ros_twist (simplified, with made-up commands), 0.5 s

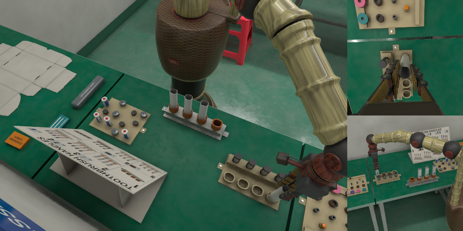R 595 630 128, -1 0 -100, 100 5 -1, 24. Base. Camera 895 424 787, -47 -29 -84, -50 86 -2

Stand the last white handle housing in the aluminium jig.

twist: {linear: {x: -0.038, y: -0.067, z: 0.138}, angular: {x: 0.00, y: 0.00, z: 0.00}}
gripper: {position: 0.013}
cmd_vel: {linear: {x: 0.000, y: 0.000}, angular: {z: 0.000}}
